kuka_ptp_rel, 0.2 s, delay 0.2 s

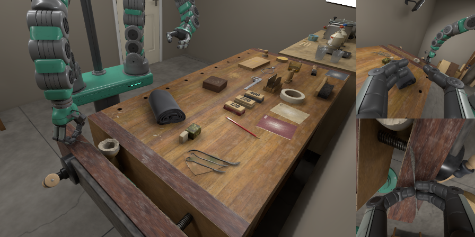R joints 23 8 -12 25 25 19 33, 560 -340 6, 1 -3 -100, 51 -86 4, 0, tips 0 -9 129, 12 7 130, -12 7 131. L joints 51 1 2 35 68 31 -41, 457 203 246, 53 -84 -12, -81 -54 24, 30, tips 0 24 146, 12 -23 147, -12 -23 147. Camera 1226 -424 522, -61 53 -58, 63 77 4

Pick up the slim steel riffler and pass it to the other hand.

R: PTP_REL {A1 0.62, A2 -0.40, A3 -0.08, A4 -0.53, A5 -0.36, A6 1.05, A7 0.37}
R: SET_thumb({thumb_x 0.0, thumb_y 1.9, thumb_z -1.3})
R: SET_middle({middle_x 0.0, middle_y -1.1, middle_z -0.6})
L: GRIP(29.7)
